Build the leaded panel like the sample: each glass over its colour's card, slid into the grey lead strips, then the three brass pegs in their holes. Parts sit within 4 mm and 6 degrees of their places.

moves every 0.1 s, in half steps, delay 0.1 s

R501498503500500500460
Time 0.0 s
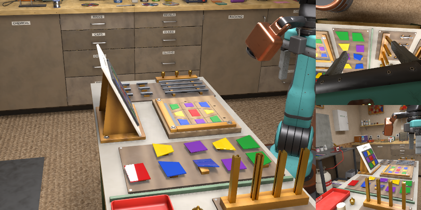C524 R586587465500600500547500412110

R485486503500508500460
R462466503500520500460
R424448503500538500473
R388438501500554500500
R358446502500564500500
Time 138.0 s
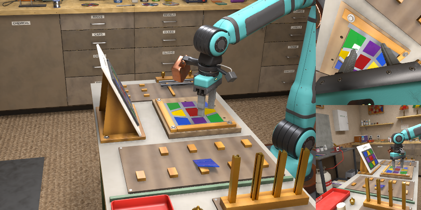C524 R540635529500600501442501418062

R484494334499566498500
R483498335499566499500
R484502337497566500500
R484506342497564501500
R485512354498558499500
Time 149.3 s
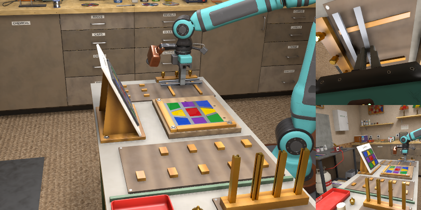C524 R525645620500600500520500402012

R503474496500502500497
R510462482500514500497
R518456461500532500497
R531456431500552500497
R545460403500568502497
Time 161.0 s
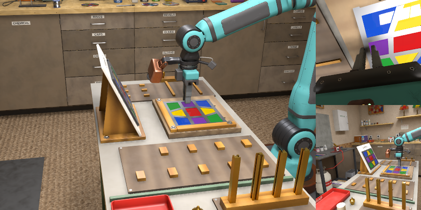C524 R527644572500600500520500402016

R499472506500500500509
R495458523
R486452546
R474452585
R464456615
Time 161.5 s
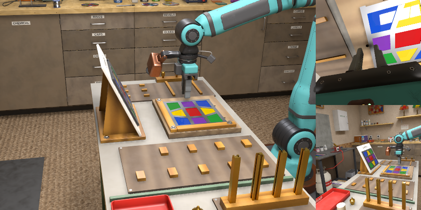C524 R526639576500600500520500402029

R458464636
R455470646
R455478650
R454482652
R454488654
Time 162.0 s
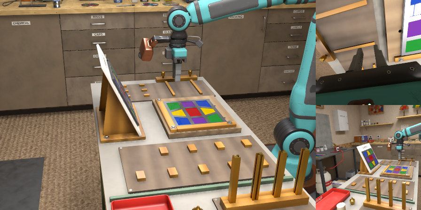C524 R517633602500600499520500402029

R454494652
R456502646
R458508634
R467518610
R478524579
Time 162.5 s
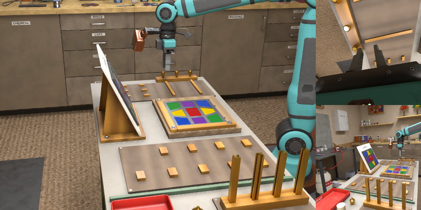C524 R508632630500600499520499402029

R488520547
hold
hold
hold
hold
hold
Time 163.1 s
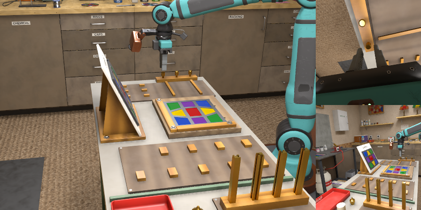C524 R506636638500600500520500402029

hold
hold
R502496498
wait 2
R502512498
R504528499
R504536499
R504534499
hold
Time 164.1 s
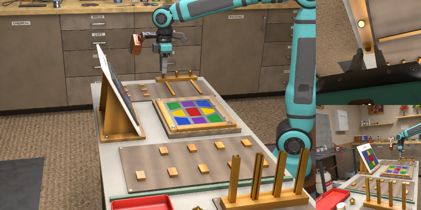C524 R506640638500600500520500402029

R502510498500500500481
hold
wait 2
R502496500
R502486500
R502470500
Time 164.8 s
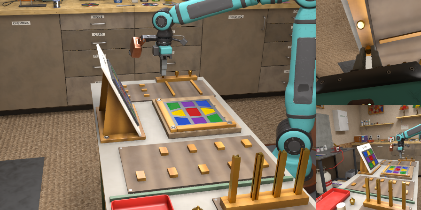C524 R506642638500600500520500402015

R502452498
R503442495
R512446470
R523456439
R536468397
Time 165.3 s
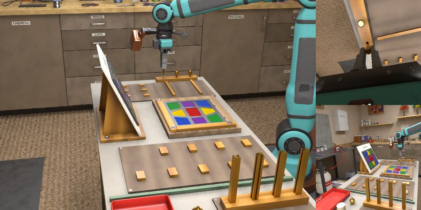C524 R507633636500600500520500402015

R546478365
R551486343
R555492334
R556496330
R558502332
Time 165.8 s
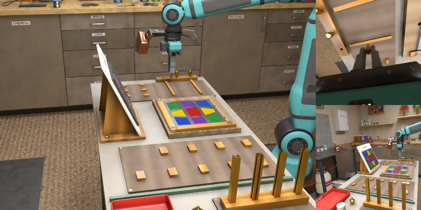C524 R515630610500600501520501402015

R554504338
R552510349
R542512376
R532518407
R520514443
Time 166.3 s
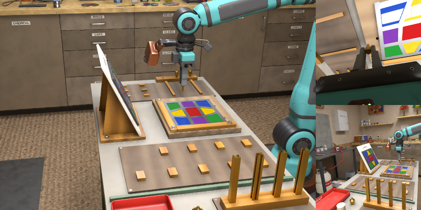C524 R525632581500600501521501402015

hold
hold
hold
hold
R502512498
R502524498
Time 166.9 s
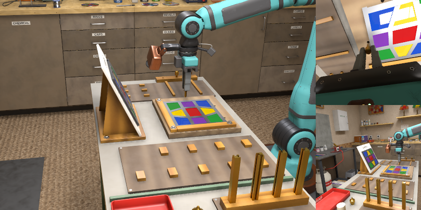C524 R526633575500600500520500402015

R502532498
R502530500
R502530500
R502530500
R502524498
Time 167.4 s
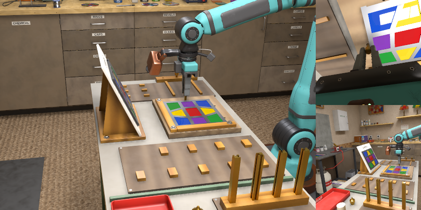C524 R526639575500600500520500402015

hold
hold
hold
R502500498498500500511
hold
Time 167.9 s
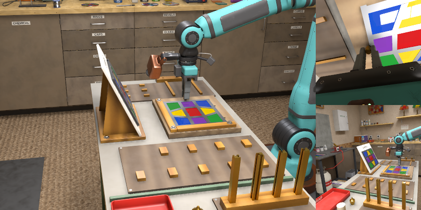C524 R526642575500600501520501402015

hold
hold
R502494500
R502480500
R501464504
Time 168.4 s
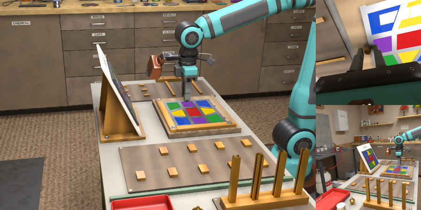C524 R526642575500600500520500402026

R505456526500500500503
R507456553
R514464591
R517470622
R521478643
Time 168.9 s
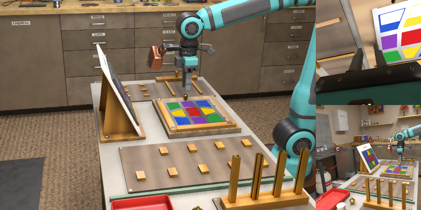C524 R527635584500600500520500402029

R524482652
R525488656
R525492656
R524496658
R523500656
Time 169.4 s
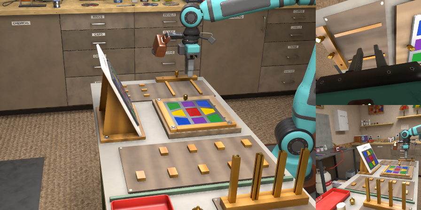C524 R531632613500600499520499402029

R522504652
R520510639
R517516614
R515520585
R510516551
